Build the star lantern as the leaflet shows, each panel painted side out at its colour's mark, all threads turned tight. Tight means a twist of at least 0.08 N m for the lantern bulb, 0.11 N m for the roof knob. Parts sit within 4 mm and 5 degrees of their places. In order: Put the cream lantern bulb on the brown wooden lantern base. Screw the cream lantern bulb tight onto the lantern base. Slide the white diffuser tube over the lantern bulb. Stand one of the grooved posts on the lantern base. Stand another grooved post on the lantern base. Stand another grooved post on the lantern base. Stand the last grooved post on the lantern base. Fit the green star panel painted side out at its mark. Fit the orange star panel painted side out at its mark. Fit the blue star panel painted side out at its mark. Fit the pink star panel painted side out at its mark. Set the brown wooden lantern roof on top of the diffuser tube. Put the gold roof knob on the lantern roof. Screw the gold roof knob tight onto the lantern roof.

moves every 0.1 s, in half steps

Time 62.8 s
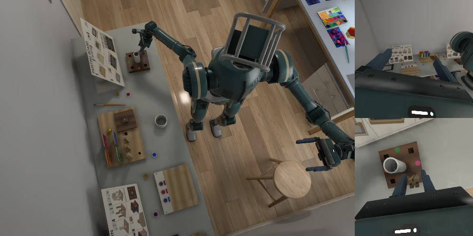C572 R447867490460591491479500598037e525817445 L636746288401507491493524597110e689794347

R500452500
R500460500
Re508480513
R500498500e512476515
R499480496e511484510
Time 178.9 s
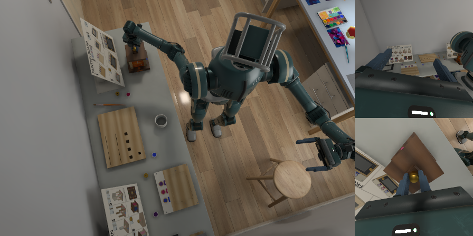C572 R441850476500600500591500458025e508811447 L636747288401507491493524597110e689794347

R500506500500618500500e500502500
R499506497500610500500
R500506500500592500500
R498504499500570500500e499504496
R500504500500540500500
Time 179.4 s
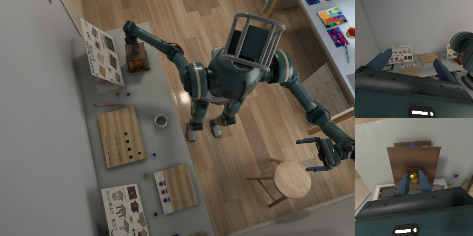C572 R440850476500600499534499406026e507811446 L636746288401507491493524597110e689794347

R500504500500518500500
hold
hold
R500504500500500500521
hold
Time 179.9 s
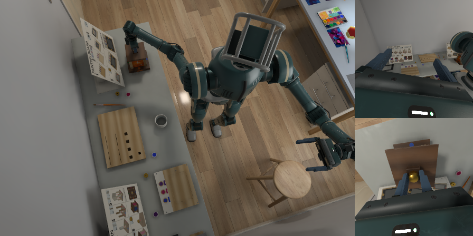C572 R441850476500600499531499405033e507811446 L636747288401507491493524597110e689794347

hold
hold
R500496500
R501476498
R503452497
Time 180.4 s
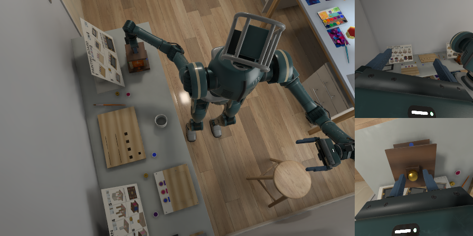C572 R441847476500600499531499405046e507811446 L636746288401507491493524597110e689794347

R509436491
R516434482e518478516
R520444479e523476518
R519458481e520482515
R510478489
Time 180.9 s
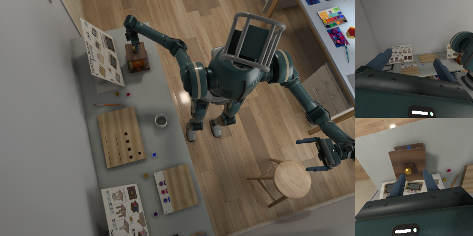C572 R445833472500600500531500405046e511806450 L636747288401507491493524597110e689794347

R504492495
hold
hold
hold
hold
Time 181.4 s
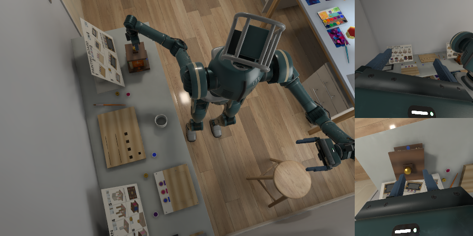C572 R445833472500600499531499405046e511805451 L636746288401507491493524597110e689794347

hold
hold
hold
hold
hold
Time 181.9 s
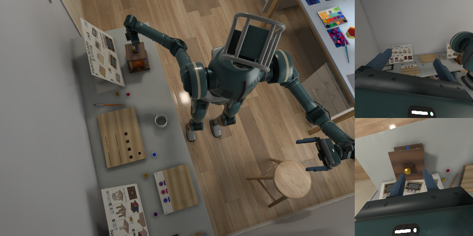C572 R445833472500600499531499405046e511805451 L636746288401507491493524597110e689794347

done
